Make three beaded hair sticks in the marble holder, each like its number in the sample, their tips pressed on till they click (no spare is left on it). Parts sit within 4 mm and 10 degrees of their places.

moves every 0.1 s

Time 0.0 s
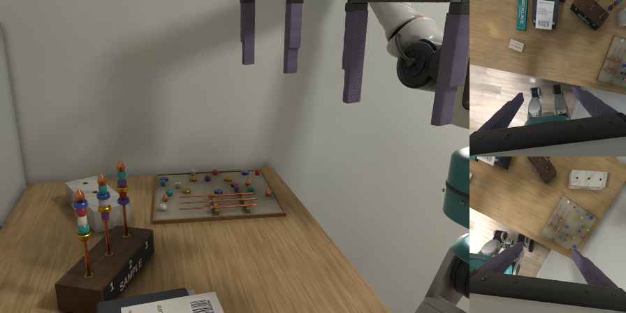C519 R518529472500600500449500586128e570476524 L550531390500600500449500586128e604478339

hold
R500498500 L500498500
R500492500e500492500 L500492500e500492500
R500484500e500483500 L500484500e500483500
R500477500e500478500 L500478500e500478500
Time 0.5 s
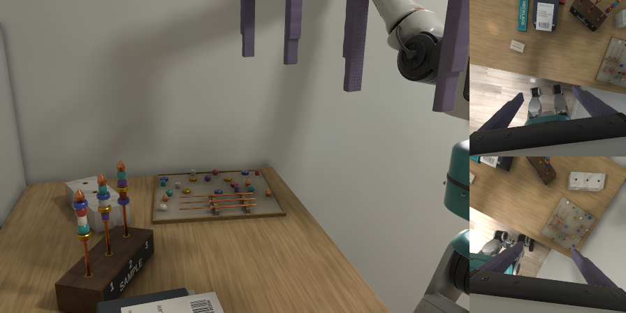C519 R518524472500600500449500586128e570472523 L550526390500600500449500586128e604474340

R500473500e500477499 L500474500e500477502
R500475500e500477499 L500474500e500478502
R500479500e500479500 L501478500e500479500
R500480500e500479500 L500480500e500480500
R500480500e500479500 L500480500e500480500
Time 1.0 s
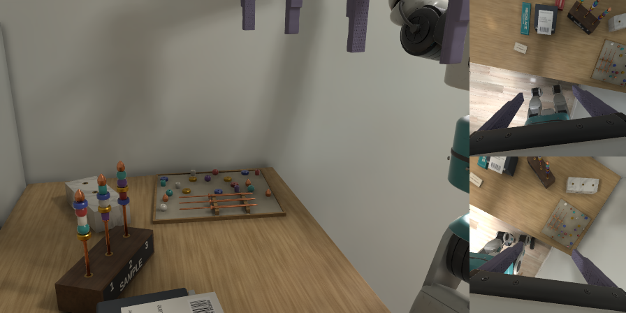C519 R518511472500600500449500586128e570460523 L550513390500600500449500586128e605462340

R500480500e500479500 L500480500e500479500
R500480500e500479500 L500480500e500479500
R500483500e500481501 L500483500e500480499
R500489500e499485502 L500489500e499485498
hold
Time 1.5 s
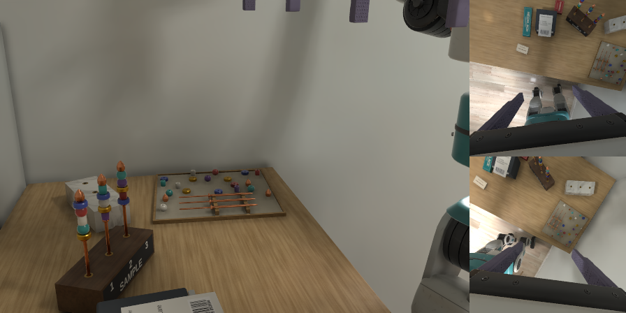C519 R518502472500600500449500586128e570450523 L550505390500600500449500586128e604452340

hold
hold
hold
hold
R500500500 B500500503
B500500514
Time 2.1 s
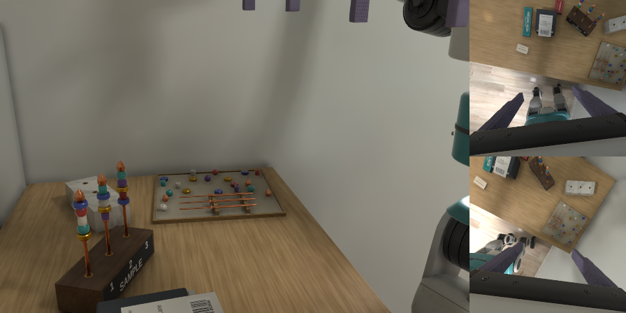C519 R518503471500600500449500586128e570450523 L550505390500600500448500586128e605452339

B500500529
R500500498 B500500544
L500500498 B500500556
B500500565
B500500569
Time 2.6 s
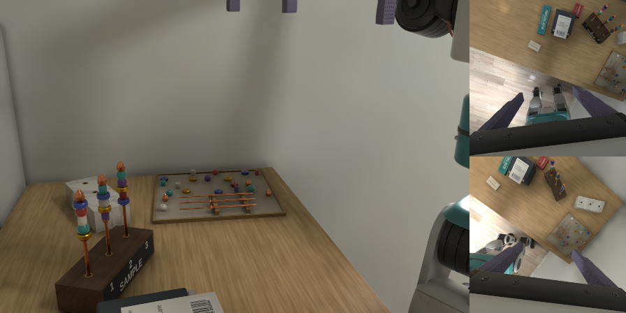C519 R511503450500600500435500576128e554449510 L558505375500600500434500575128e620452335

L501500500 B500500569
B500500564
B500500556
B500500545
B500500530
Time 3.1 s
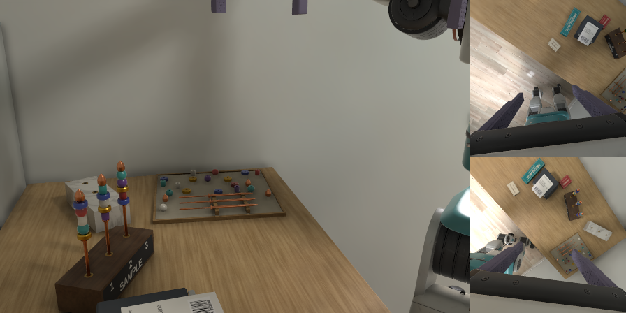C519 R509503421500600500419500559128e537449489 L572505359500600500419500559128e641452333

L499500501 B500500514
R499500502 B500500502
B501500497
B502500496
B503500496
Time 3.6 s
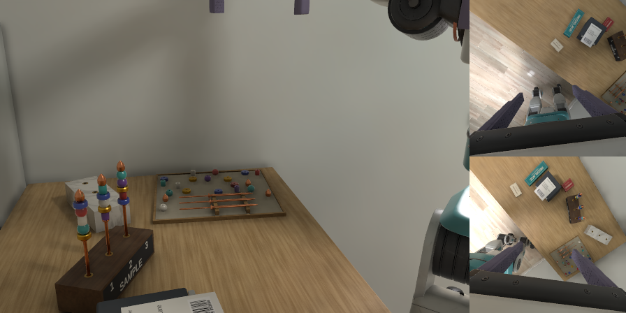C519 R509503419500600500418500557128e536450487 L573505358500600500418500557128e643452333

B504500495
B506500493
B506500492
B507500491
B507500490
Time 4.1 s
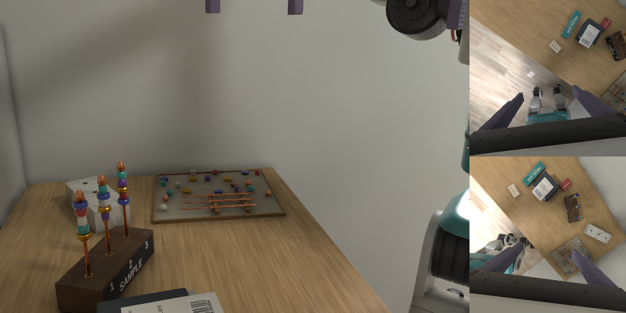C519 R507503420500600500420500560128e536450488 L569505357500600500420500559128e638452331

B508500488
B509500487
B510500487
B510500487
B510500486
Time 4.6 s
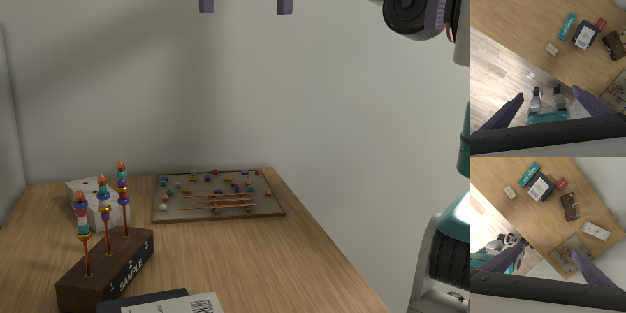C519 R504503422500600500423500563128e536450488 L563505356500600500422500563128e631452327

B510500485
B510499485
B511499485
R500500500 B511500485
B511500485
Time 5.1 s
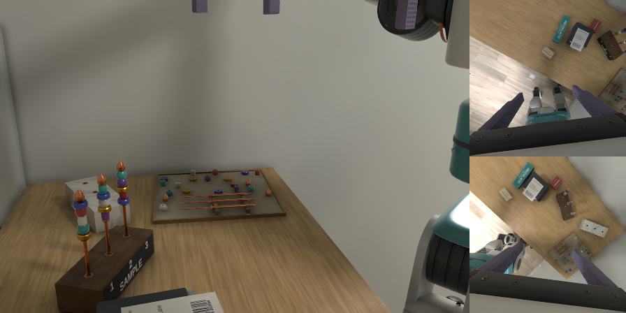C519 R501503425500600500426500568128e536450490 L555505356500600500426500567128e622452323

B510500485
B510500486
B510500486
B509500487
B509500488
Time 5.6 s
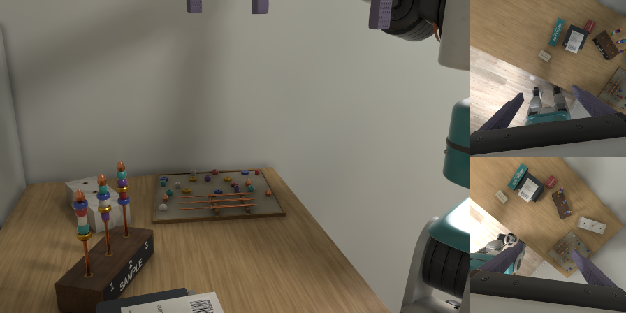C519 R498503428500600500430500572128e536450490 L549505356500600500430500571128e613452319

B508500489
B508500489
B507500490
B506500491
B505500493
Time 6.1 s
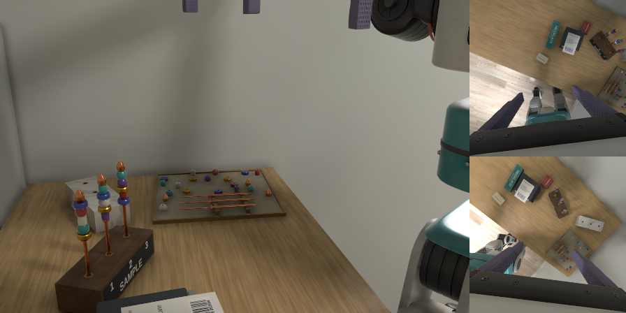C519 R495503430500600500433500574128e537450491 L544505356500600500433500574128e607452317

B504500494
B503500495
B503500496
hold
hold
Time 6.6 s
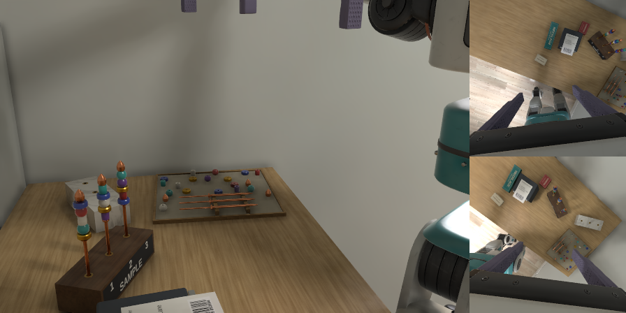C519 R495503431500600500434500575128e537450491 L541505356500600500434500575128e604452316

hold
hold
hold
hold
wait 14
R498501499500500501500
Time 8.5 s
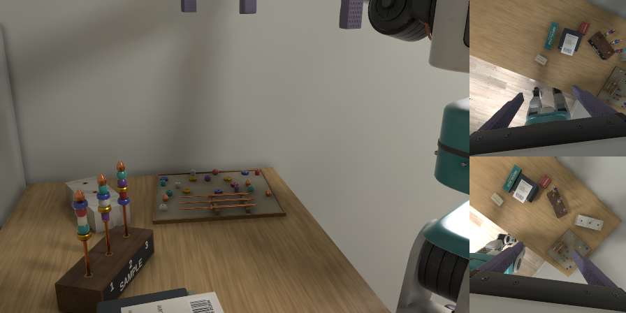C519 R495503431500600500434500575128e537450491 L542505356500600500434500575128e604452316

R496501498499500502500
R494502497498499503500
R491503495497499504500e502501502
R488504494496498505500e504500502
R486504493495498507500e504500504
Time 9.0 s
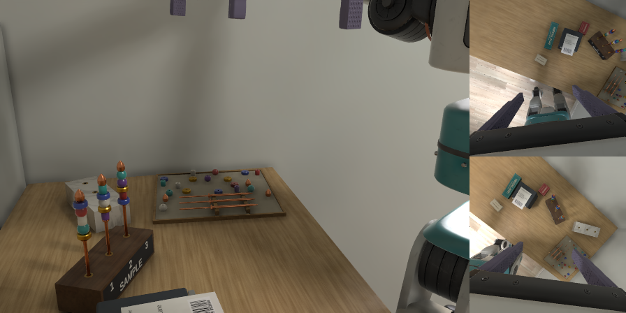C519 R490504428492600495433499574128e537450492 L542505356500600500434500575128e604452316

R483504492495498508500e504501505
R481504491494497509500e503502504
R479503489494496511500e504503505
R477501488493496512500e504503506
R476500487492495513500e505504507
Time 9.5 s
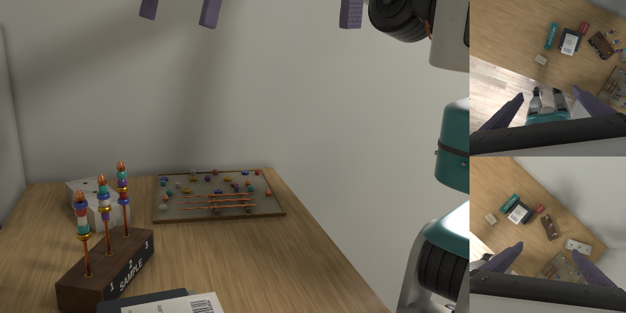C519 R478506423474595483429493570128e539451494 L542505356500600500434500575128e604452316

R475498486492494514500e506504507
R475496484492493516500e506504507
R475494483492492517500e506505508
R477491482491491517500e506506509
R479488481491490518500e506506509
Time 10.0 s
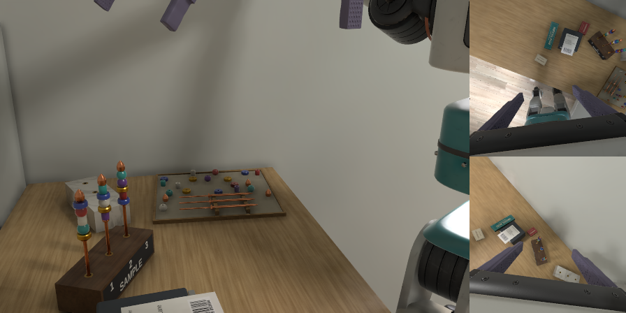C519 R465503414452580463422481560128e542453498 L542505356500600500434500575128e604452316

R482484479491489520500e507506509
R486481477490488521500e507507509
R490478476490487521500e507507510
R495475476490486522500e507508509
R500471477490485524500e508509510
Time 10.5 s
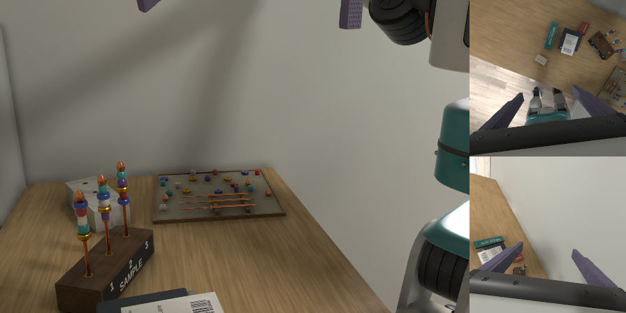C519 R459491401438548438422458546128e545457503 L542505356500600500434500575128e604452316

R503465480489485526500e508510511
R504460486490486528500e507512511
R505461493492488528500e506513511
R507465498495489526500e506513510
R510471500497489524500e504512509
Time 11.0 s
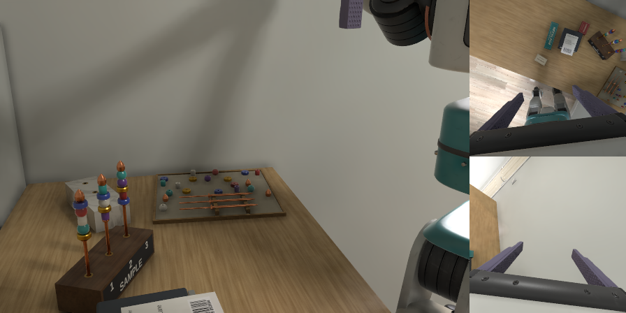C519 R462472396442507419441428536128e549463508 L542505356500600500434500575128e604452316

R512477502499489523500e503513508
R519487500502488522500e503513508
R524495499504487520500e502514508
R527503498505485518500e501514507
R529513499508485517500e502513506
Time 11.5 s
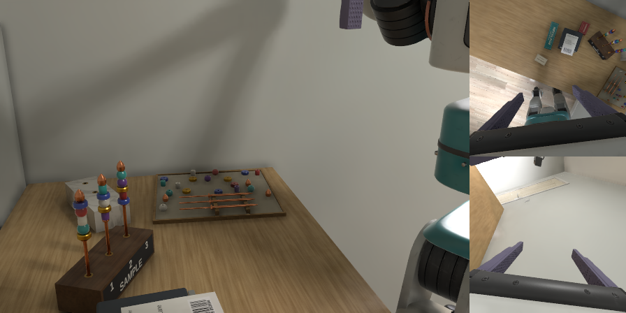C519 R474468396464494407465408519128e551470512 L542505356500600500434500575128e604452316

R531522500510484516500e502512506
R532530502512484514500e501513506
R531539504514484512500e501511505
R530546507516484511500e500511504
R527551511518485509500e500512504
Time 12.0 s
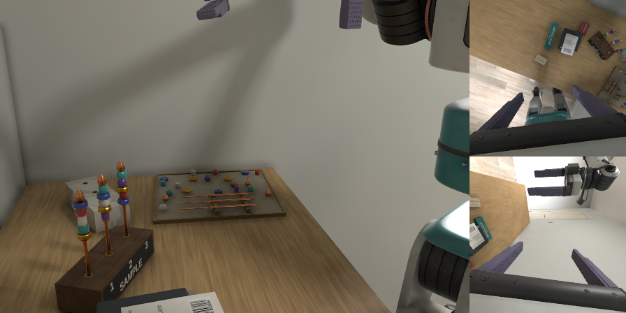C519 R491488398492513401487402488128e552477516 L542505356500600500434500575128e604452316

R524555516520486508500e500512504
R521558521521487506500e499511503
R518560525522488505500e499510503
R514560529522489505500e498510502
R510558533523490504500e498509502
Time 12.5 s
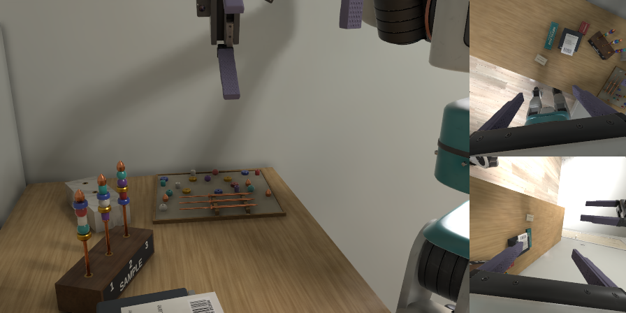C519 R501520411510550414504414450128e552483518 L542505356500600500434500575128e604452316

R507556537524492503500e498510502
R505553539523494502500e497511501
R503549541523495502500e497511501
R501544542523496502500e498509501
R498539543522497502500e498508501
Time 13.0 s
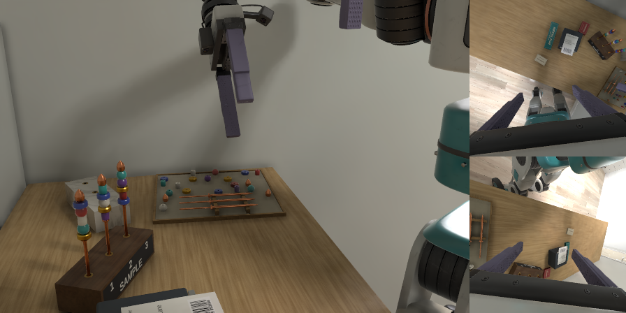C519 R503547433515581444513442420128e551489519 L542505356500600500434500575128e604452316

R497534543521498501500e496508500
R496530542520498501500e496507500
R496526540519499502500e498506500
R495521537517500502500e498507500
R495517535516500501500e497505500
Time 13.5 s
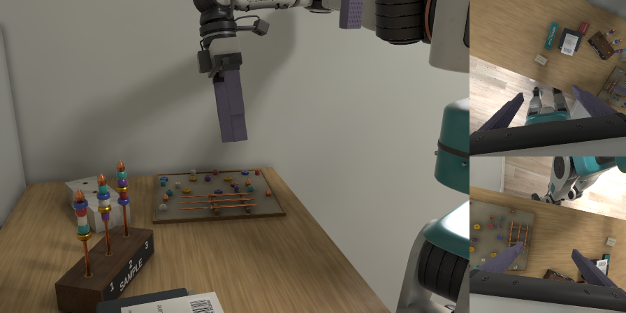C519 R501561455513596475515473405128e551493519 L542505356500600500434500575128e604452316

R496514532515500501500e499504501
R496511529513501502500e498504499
R496508525511501502500e498504499
R496506521510501501500e498503500
R497505517508501501500e499502500
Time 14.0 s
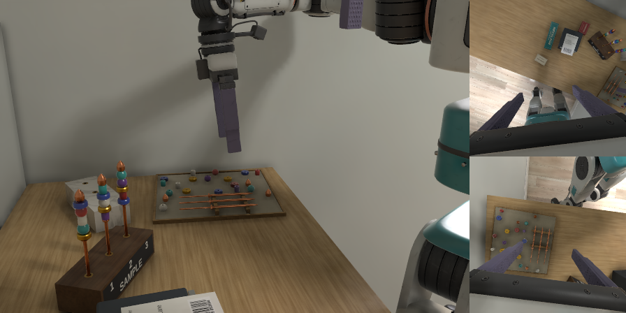C519 R499566469511599496514494401128e550495519 L542505356500600500434500575128e604452316

R498503514506501501500e500503500
R499502510504501501500e499502499
R499501506503500500500e499500500
R500501503e499500500
hold
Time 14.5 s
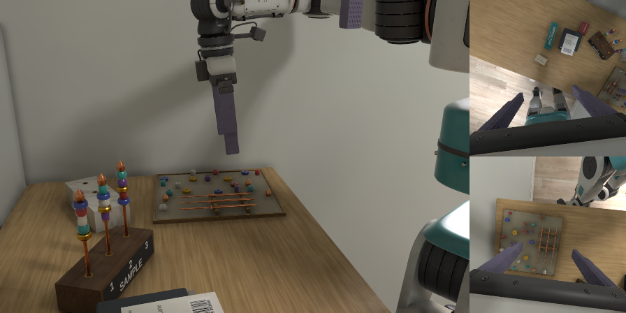C519 R498567473511599501514500401128e550496519 L542505356500600500434500575128e604452316

hold
R499506502500500497460
R498513504501500494460
R497520506502500490460
R497525508502501487500
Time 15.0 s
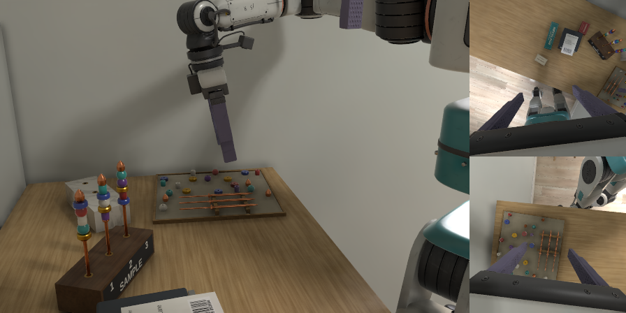C519 R497573475522597503513500401096e544496517 L542505356500600500434500575128e604452316

R497529509502501486460
R498529508502500486460
R498528508502500487460
R498525507502500488474
R498519505502500491500
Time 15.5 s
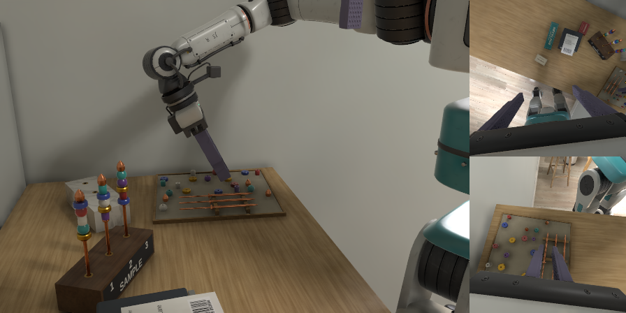C519 R496588479546588506513500401022e527499509 L542505356500600500434500575128e604452316

R499512503501500495500
R500506501500500498500
hold
hold
hold
R501506501
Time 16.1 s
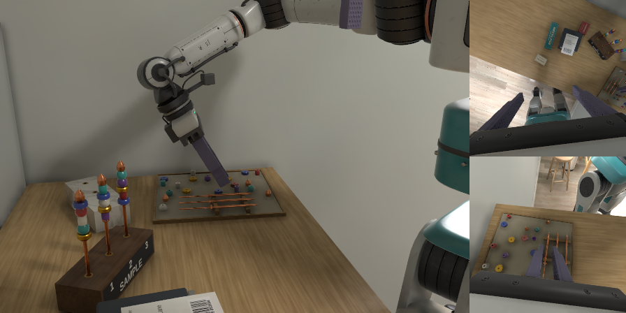C519 R496591480549587506513500401022e524500506 L542505356500600500434500575128e604452316

R502513501
R502517501
R501517501
R500512500
R500508500
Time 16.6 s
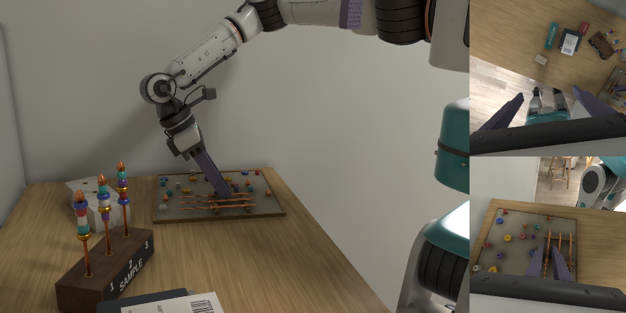C519 R497598480549587506513500401022e522501505 L542505356500600500434500575128e604452316

R500504500
hold
hold
R500500500500500500478
hold
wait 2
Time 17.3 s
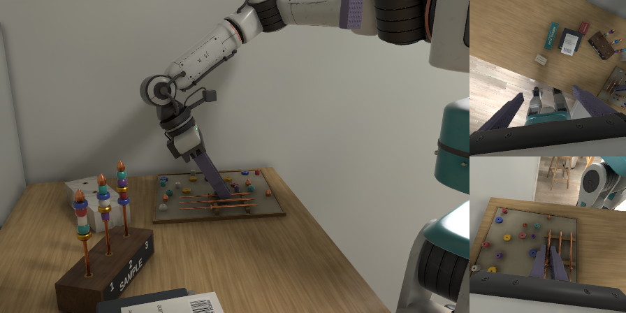C519 R497599480549587506513500401004e521502505 L542505356500600500434500575128e604452316

hold
hold
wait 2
R500491500
R500482500500499501500
R498478500498499506500
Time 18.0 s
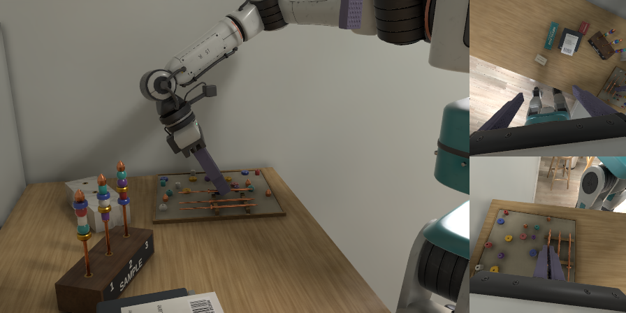C519 R497595480548587506513500401004e523501506 L541505356500600500434500575128e604452316

R496477500496498512500e530492521
R494476499495497516500
R492477499495497517500
R489477499495497516500
R487478500494497516500
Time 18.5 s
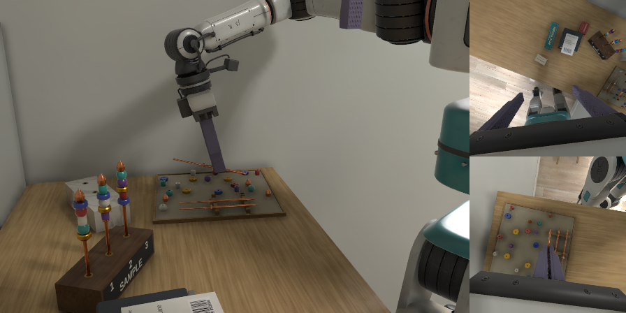C519 R493583480522598501519496402004e540496516 L542505356500600500434500575128e604452316

R485478500494497517500
R483478500494497517500e531503510
R481478500495497517500e528505508
R481479501495497517500
R480479501494497517500
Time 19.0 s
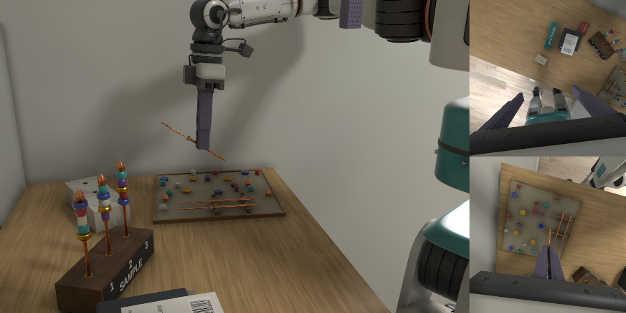C519 R484571480490599491526494404004e557497521 L542505356500600500434500575128e604451316

R479480500494497517500
R478483500494497517500
R477486501494497517500
R476491501495497517500
R474495501495498518500e515518500
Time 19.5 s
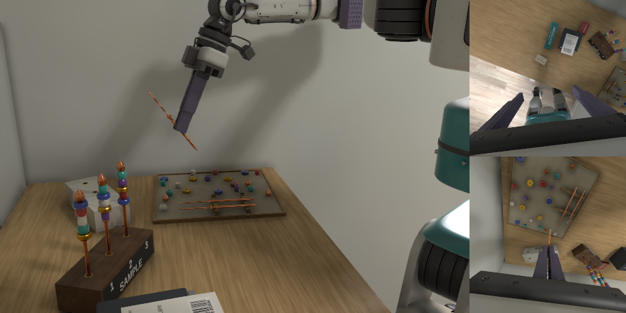C519 R471562480460589479534494406004e568501522 L542505356500600500434500575128e604451316

R472500501494498518500
R472503501494497518500
R474506500495497517500
R476508498495497517500
R478510495495497518500
